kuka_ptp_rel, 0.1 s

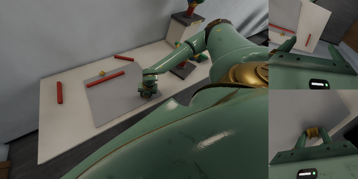R joints 89 59 -126 127 -142 71 101, 308 -265 27, -1 -1 -100, -68 -74 1, 48. L joints 140 41 -114 90 163 -120 85, 471 249 440, 0 0 -100, 0 100 0, 110. Torso joints 352. Base. Head -34 59. Camera 117 -39 573, 43 -29 -85, -57 -82 0

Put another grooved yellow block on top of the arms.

R: GRIP(8.2)
